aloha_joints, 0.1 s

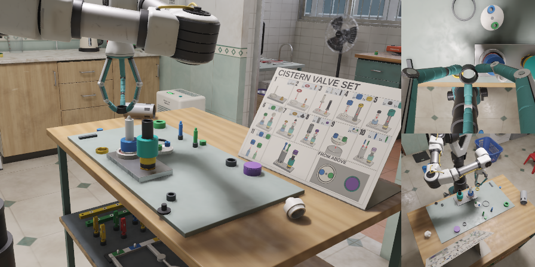R joints 82 39 -75 117 -94 100 23, 403 -74 953, 1 1 -100, -61 -80 -1, 27, tips 0 -18 199, 17 10 199, -19 11 199. Torso joints 344. Base. Camera -204 -1025 1240, 66 68 -31, 72 -69 3
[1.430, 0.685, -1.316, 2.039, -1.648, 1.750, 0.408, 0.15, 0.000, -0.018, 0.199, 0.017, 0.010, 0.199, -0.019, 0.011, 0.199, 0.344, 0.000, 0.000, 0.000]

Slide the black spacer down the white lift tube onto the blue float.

[1.448, 0.825, -1.274, 2.113, -1.582, 1.783, 0.349, 0.07, 0.000, -0.007, 0.195, 0.001, 0.000, 0.194, -0.003, 0.002, 0.193, 0.344, 0.000, 0.000, 0.000]
